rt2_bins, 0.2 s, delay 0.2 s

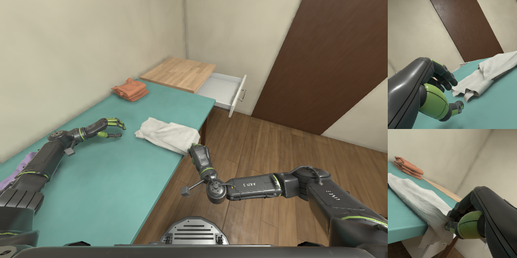R 430 17 828, 65 32 -69, 68 15 72, 0, tips 14 41 125, 21 51 126, 4 51 126, -12 47 121, -28 49 109. L 532 373 855, 32 -65 -69, -46 53 -71, 29, tips 15 -25 124, 21 -69 125, 4 -68 125, -13 -69 122, -27 -71 109. Base. Head 0 48. Camera 101 2 1353, 67 0 -74, 0 -100 0

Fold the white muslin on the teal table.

0 131 127 134 128 128 128 255 128 128 128 128 128 128 128 128 128 128 128 128 128 128 128 126 128 131 128 128 128 177 128 128 128 128 128 128 128 128 128 128 128 128 128 128 128 128 128 128 128 128
